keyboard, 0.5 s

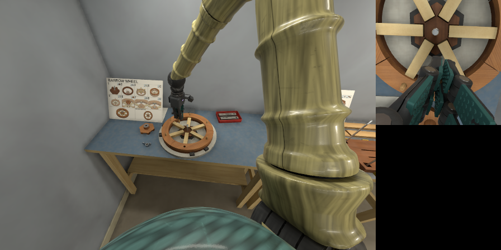R -55 500 618, 0 100 1, -37 1 -93, 3. Base. Head -24 43. Camera 646, 0 68 73, 100 0 0

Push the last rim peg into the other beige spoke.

> d30 f11 s121 x3
